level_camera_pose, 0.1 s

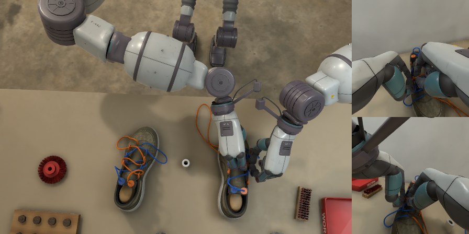R 180 922 119, 34 83 -45, -16 -42 -90, 0, tips 20 48 153, 25 68 154, 9 55 79. L 212 940 114, -36 93 -11, -7 9 99, 0, tips 24 -48 133, 28 -65 136, 9 -54 88. Base. Camera 1023, -1 96 27, 100 1 0
R545731280534583455484458410000t500500500i500500500m500500500 L553735278464593489493509599000t500500500i500500500m500500500 B500500500

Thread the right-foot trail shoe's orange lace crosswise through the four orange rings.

R545730280t501500499i500500499m500500505 Lt500496498i501504498m500500498
